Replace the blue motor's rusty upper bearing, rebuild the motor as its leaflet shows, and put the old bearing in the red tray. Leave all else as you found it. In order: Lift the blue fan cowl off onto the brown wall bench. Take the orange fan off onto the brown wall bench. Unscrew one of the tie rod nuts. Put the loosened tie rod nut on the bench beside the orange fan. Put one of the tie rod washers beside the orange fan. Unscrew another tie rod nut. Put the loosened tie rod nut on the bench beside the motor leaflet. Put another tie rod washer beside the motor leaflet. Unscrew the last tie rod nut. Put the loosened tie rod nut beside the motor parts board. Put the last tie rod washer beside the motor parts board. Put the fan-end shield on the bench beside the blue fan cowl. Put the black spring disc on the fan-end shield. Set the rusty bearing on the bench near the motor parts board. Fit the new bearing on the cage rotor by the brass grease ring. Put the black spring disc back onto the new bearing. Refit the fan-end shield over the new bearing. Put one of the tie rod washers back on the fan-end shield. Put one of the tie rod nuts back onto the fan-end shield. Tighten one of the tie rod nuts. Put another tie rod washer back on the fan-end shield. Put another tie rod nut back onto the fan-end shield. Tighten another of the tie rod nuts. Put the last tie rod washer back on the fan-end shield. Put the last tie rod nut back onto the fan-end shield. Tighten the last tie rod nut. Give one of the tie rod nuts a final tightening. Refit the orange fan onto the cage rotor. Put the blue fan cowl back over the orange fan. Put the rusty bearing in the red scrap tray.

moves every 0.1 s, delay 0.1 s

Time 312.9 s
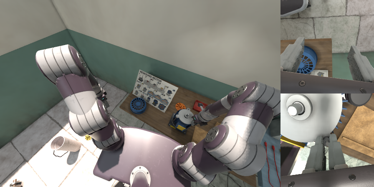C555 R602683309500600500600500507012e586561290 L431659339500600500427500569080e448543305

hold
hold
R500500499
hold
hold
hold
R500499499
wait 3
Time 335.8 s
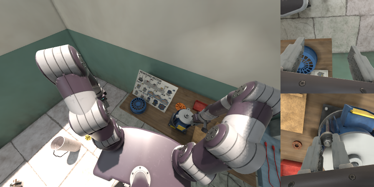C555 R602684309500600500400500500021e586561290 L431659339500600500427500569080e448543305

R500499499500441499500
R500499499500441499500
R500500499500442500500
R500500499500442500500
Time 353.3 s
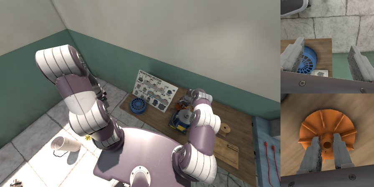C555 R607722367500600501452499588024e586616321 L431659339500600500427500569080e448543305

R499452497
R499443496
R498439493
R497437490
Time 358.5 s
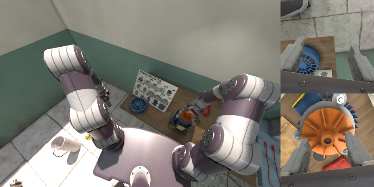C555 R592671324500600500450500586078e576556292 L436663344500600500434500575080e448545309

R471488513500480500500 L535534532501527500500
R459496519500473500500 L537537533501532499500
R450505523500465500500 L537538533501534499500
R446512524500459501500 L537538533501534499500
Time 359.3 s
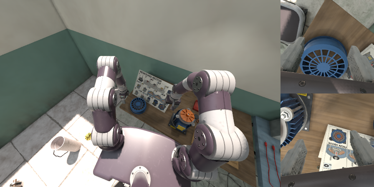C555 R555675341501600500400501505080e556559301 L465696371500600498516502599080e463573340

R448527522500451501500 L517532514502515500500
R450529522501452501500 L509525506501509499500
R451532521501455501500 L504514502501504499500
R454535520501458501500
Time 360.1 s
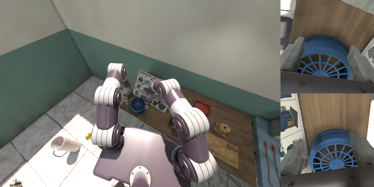C555 R518703357501600499459500409080e532588318 L471709376500600500535500594080e469588347

R498514500
R500505499
R501501499501500501500
hold
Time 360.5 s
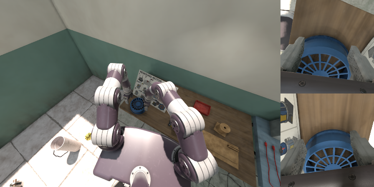C555 R517708358500600500466500406080e530594320 L471709376500600500535500594080e469588347

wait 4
R501499498
hold
L501498499
hold
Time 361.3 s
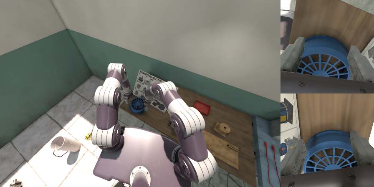C555 R517708358500600500466500406080e531594320 L471709376500600500535500594080e469588347

hold
R500512500 L501512498
R499525501 L502525498
R499532501 L502531499
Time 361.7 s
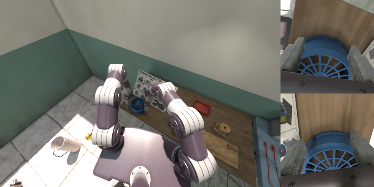C555 R517712358500600500466500406080e530596321 L471713376500600500535500594080e469590348

R498531501 L502529500
R497526501 L503525498
R496518501 L505518497
R495510501 L506509496
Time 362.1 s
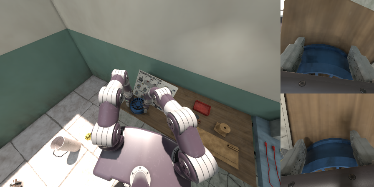C555 R516724359500600500466500406080e529608322 L472725376500600499535501594080e470601350

R495504501 L507504496
R495500501 L507501497
R495499501 L506500497
R495499501 L505499497
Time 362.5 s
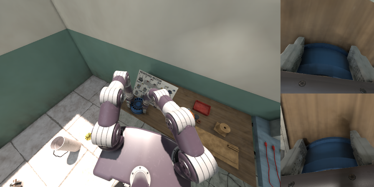C555 R514726360500600500465500406080e528612322 L474727375500600500535500594080e471604350

hold
hold
R497492499 L507492495
R499483496 L510483492
R506474490 L517474486
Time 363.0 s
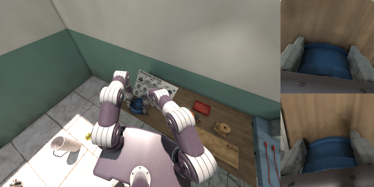C555 R514726359500600500464500407081e528611322 L475726374500600500535500594080e472603350

R513470483 L524470478
R519466478 L530467473
R522464476 L533465471
R524464476 L535465471
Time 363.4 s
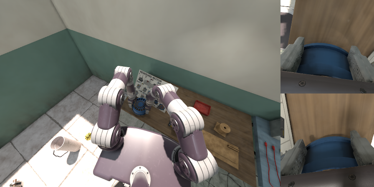C555 R521715352500600501464500407081e532596319 L482715367500600500535500594081e478591346

R525464476 L536466471
R526465477 L537466472
R527466479 L538467474
R528466480 L539467475
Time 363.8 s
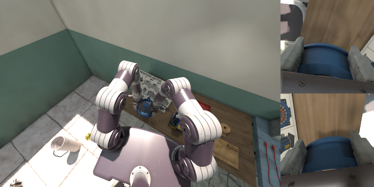C555 R534701341500600501464501407081e540579314 L494701356499600500535500594081e487577336

R529466480 L540467475
R530466481 L541467476
R532467483 L543468478
R533467484 L544468479
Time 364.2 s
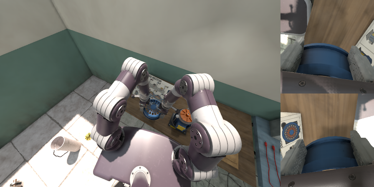C555 R548687332500600501465501406081e550565305 L508688347499600500534501594081e494565325

R534469485 L545469480
R535469486 L546470482
R536470487 L547470483
R537471488 L548471484
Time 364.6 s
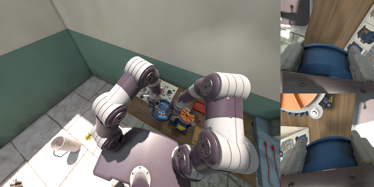C555 R565675325500600501465501406081e560554294 L525675340498600499534501594081e500558314

R539473489 L550473485
R541475491 L551475487
R542477492 L552477489
R543480493 L553480490
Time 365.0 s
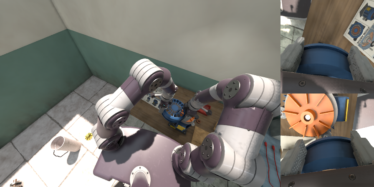C555 R583664320500600501466501406081e568548284 L543664335498600499533501594081e505556307

R543485494 L553485491
R541494496 L551493493
R536503498 L546502495
R526516499 L536515496
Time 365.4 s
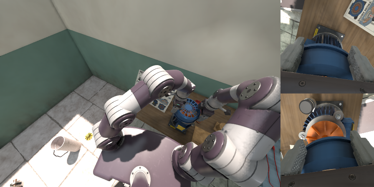C555 R603658318500600501466501406081e576548281 L563659332498600500533501594081e514561305

R516526500 L526525497
R505529500 L515528497
R497527500 L508526497
R494524500 L504523497
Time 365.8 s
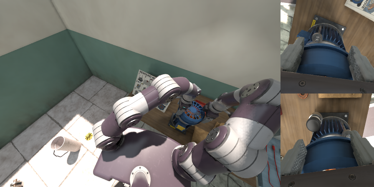C555 R612668317500600501466501406081e584555286 L572669332498600499533501594081e522572307

R493521500499500500500 L504519497
R494512500 L504511497
L505502497
hold
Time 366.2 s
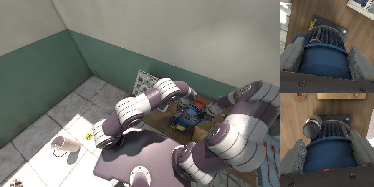C555 R613677317500600500466500406081e588560290 L573678332499600499533501594081e524577308

R494499500
hold
hold
R493503501 L504500497
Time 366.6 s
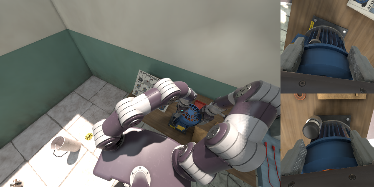C555 R613677318500600500466501406081e588560290 L573678332499600499533501594081e524577308

R491506501 L504503497
R491507501 L504504497
R492506500 L505503497
R493506500 L506503497
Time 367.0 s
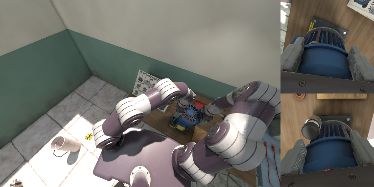C555 R612679318500600500466501406081e588562291 L572680332499600499533501594081e525578308

R493506500 L506503497
R493505501 L506502497
R493505501 L506502497
R493505501 L506502497
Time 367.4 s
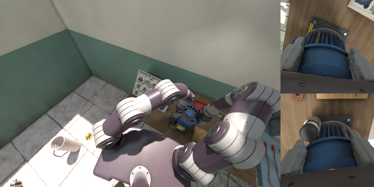C555 R612682318500600500466500406081e589564292 L572683332499600499533501594081e525580309

R493504501 L506501497
L506500498
R493503502 L506500498
hold
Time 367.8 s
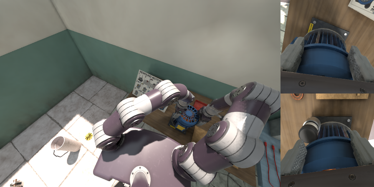C555 R612683318500600500466500406081e590565293 L572684332499600500533501594081e526581309

hold
R498503500 L501500500
R503503498 L496499502
R507499496 L491497503
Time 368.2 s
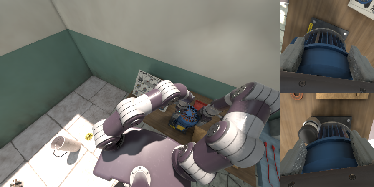C555 R613684318500600500466500406080e590565293 L572684332500600500534500594080e526581309

R509491495 L489492503
R505482496 L492482500
R501474498500501499500 L495473499
R502473500500505500500 L491470499500498500500
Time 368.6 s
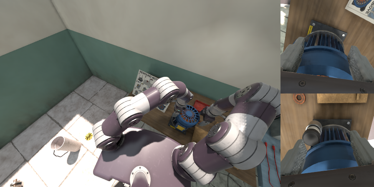C555 R615679316500600500466500406080e590563290 L569679333500600500535500594080e523577309

R507479503500509500472 L484472501500496500500
R517493509500516500500 L469475502500493500500
R527507514500524500500 L453477502500491500500
R532523517500536500500 L443480502500488501500
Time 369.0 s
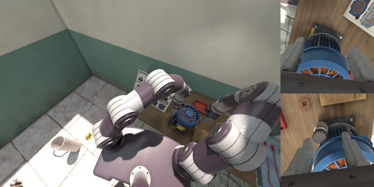C555 R621673319500600500449500414052e590560289 L560668334501600501528499596080e516566308

R533535517500545500500 L437484502499486501500
R529543514500549500500 L435487502499485501500
R524547511501551499500 L434489502500484501500
R519551509501551498500 L434491502500483501500
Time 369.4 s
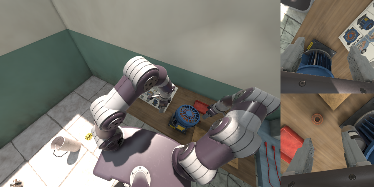C555 R634689326499600499407498463052e601575295 L534661334501600500508500600080e499552306

R515553507501550498500 L434492502500482501500
R510554505501547499500 L433493502499482502500
R506552503501540499500 L434494503499482502500
R503543502501528499500 L434496502500482501500
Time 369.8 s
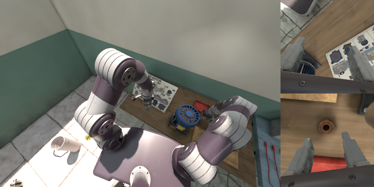C555 R641712329499600499405499533052e609597300 L507658336501600500482500598080e483545303

R500531500501516499500 L433496502500482501500
R499516499501508499500 L432496502500482502500e473493496
L432497502500482502500e475495498
L433498502500482502500e476497499
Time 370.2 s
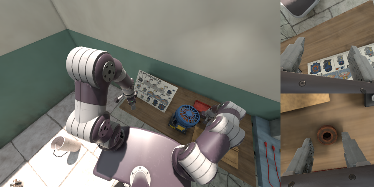C555 R641723330499600500415499553052e610611302 L479657337502600500457501590080e470541300

L433499502500484502500e477500501
L433500503500485502500e476502503
L435501503500486502500e476504506
L440502502500488503500e477504508
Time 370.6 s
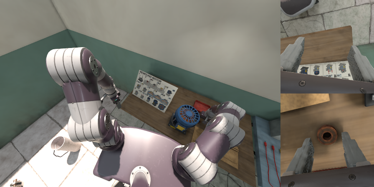C555 R642723330500600500415500553052e611611302 L452657338502600500437501578080e459541300

L449503501500491503500e479505509
L463505500500494502500e483506508
L476505500500496502500e488505507
L488503500
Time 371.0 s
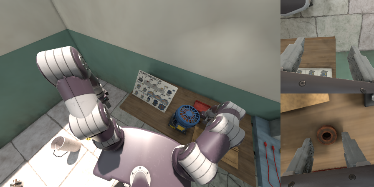C555 R642723330500600500415500552052e611611301 L434659338502600500428501570080e450543303

L495501500
hold
hold
hold
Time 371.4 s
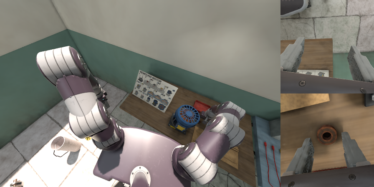C555 R642724330500600500415500552052e611611301 L432659338500600500428500569080e448544304

hold
L498500499
R499499500
hold
hold
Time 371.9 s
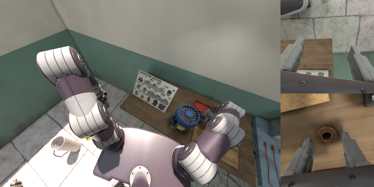C555 R642723330500600500415500552052e611611302 L431660338500600500428500569080e448544304

R499499499
hold
R499502499
R499508498
R499512497
R499513498
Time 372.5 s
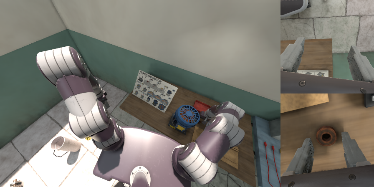C555 R641725330500600500415500552052e611612302 L431660338500600500428500569080e448544304

R499509499
hold
hold
R500499499500500500480
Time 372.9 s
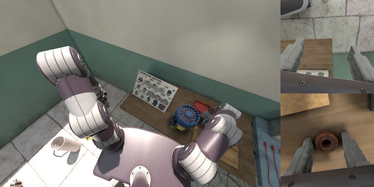C555 R641729329500600500415500552052e611616301 L431660338500600500428500569080e448544304

R500499499
hold
hold
hold
hold
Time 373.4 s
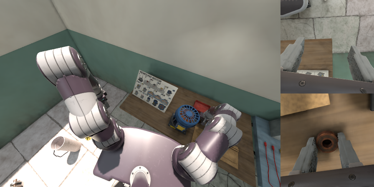C555 R641729329500600500415500552039e611616301 L431660338500600500428500569080e448544304

R499497499500500499490
R499491500
R500483502500500500500
R503474511
R506469521500499500500
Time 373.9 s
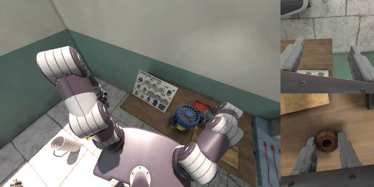C555 R641726329500600500415500552038e610613302 L431660338500600500428500569080e448544304

R509473532
R511481537500499500500
R509490530
R506496520
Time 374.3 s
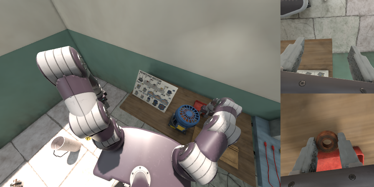C555 R645716342500600499414500551038e609612306 L431660338500600500428500569080e448544304

R502499509
hold
R499499499
hold
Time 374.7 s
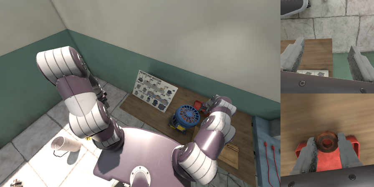C555 R646715347500600500414500551038e608616307 L431660338500600500428500569080e448544304

B501500500
B509497498
B523492496
B536488494
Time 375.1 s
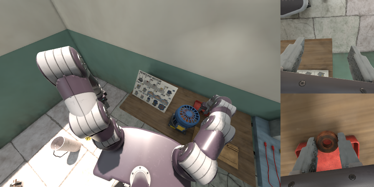C555 R647714348500600500414500551038e609616309 L432659339500600500428500569080e449544305

B542487492
B539488493
B528491495
hold
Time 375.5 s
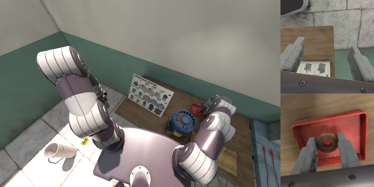C555 R646716347500600500414500551038e607616306 L431660338500600500428500569080e447544303

L494498491
hold
hold
hold
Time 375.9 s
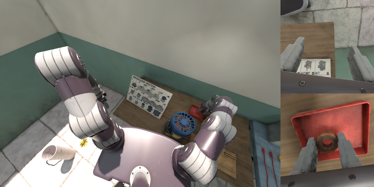C555 R646714347500600500414500551038e609615308 L431659338500600501427499569080e449543304

R502503504
hold
hold
hold
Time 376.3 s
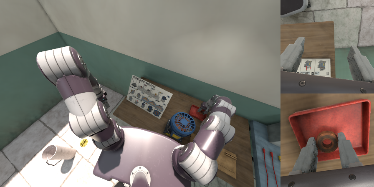C555 R646715347500600500414500551038e607616306 L431660338500600500428500569080e448544303

hold
R500507501
R501516502
R501521501
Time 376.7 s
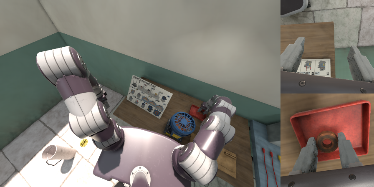C555 R647716348500600500414500551038e608618308 L431660339500600500428500569080e448544305

R500522500
R500519499
R499514499
R499510499
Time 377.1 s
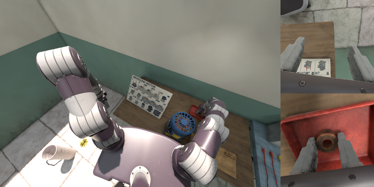C555 R647725348500600500414500551038e607629307 L431660338500600500428500569080e448544304

R500507500
R499504499
hold
hold
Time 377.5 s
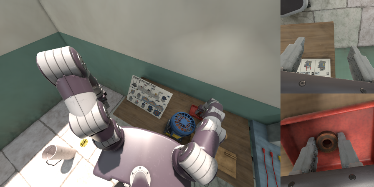C555 R647728348500600500414500551038e607633306 L431660338500600500428500569080e448544304

hold
R500499499
hold
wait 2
R499499499500500500514
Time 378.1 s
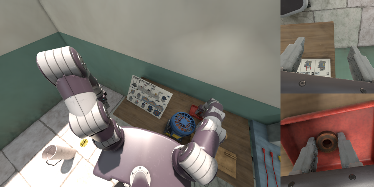C555 R647728348500600500414500551038e607633306 L431660338500600500428500569080e448544304

R499499499500500500509
hold
hold
hold
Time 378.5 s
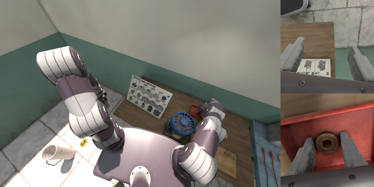C555 R647728348500600500414500551047e607633306 L431660338500600500428500569080e448544304

R499492499
R499482499
R499474499
R499471499500500500522
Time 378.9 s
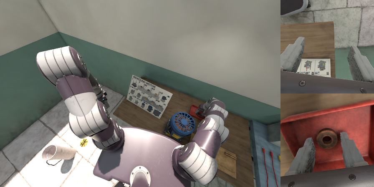C555 R647724348500600500414500551047e607628307 L431660338500600500428500569080e448544304

R497465496
R493459492
R486452486
R480448480
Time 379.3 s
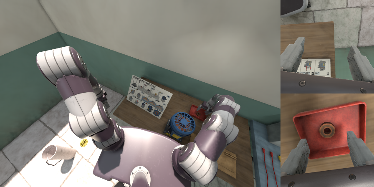C555 R645709346501600501414500551069e608610307 L431660338500600500428500569080e448544304

R478452478
R479461479
R484474484
R490485489
